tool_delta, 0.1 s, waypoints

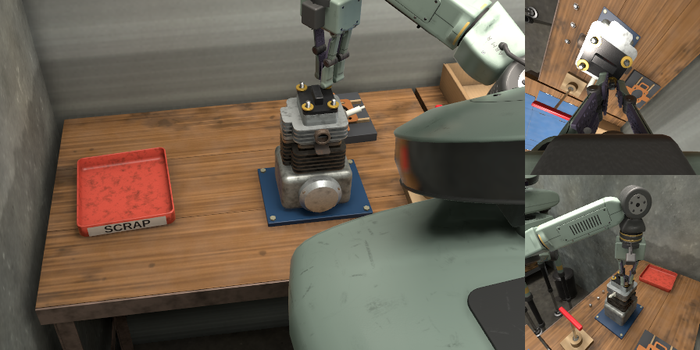R 97 598 935, 0 100 1, -65 -1 76, 13. Base. Camera 846, -1 66 75, 100 2 0

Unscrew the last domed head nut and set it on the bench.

R501499500500501466495 B500500500
